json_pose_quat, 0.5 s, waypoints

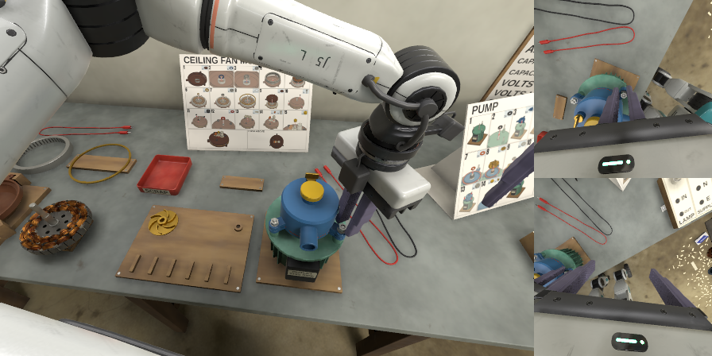R 380 -280 308, 0 0 -100, -50 -86 0, 128. L 407 -61 185, 0 0 -100, -78 -62 -1, 18. Base. Head 15 48. Camera 146 21 561, 65 17 -74, 26 -97 0
{"right": {"position": [0.380, -0.280, 0.308], "rotation": [0.000, 0.966, -0.260, 0.000], "gripper": 0.128}, "left": {"position": [0.407, -0.061, 0.185], "rotation": [0.002, -0.900, 0.436, -0.001], "gripper": 0.018}, "base": [0.000, 0.000, 0.000], "head": [0.264, 0.836]}

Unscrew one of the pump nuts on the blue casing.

{"left": {"position": [0.403, -0.062, 0.185], "rotation": [0.002, -0.760, 0.650, -0.002]}, "head": [0.266, 0.835]}
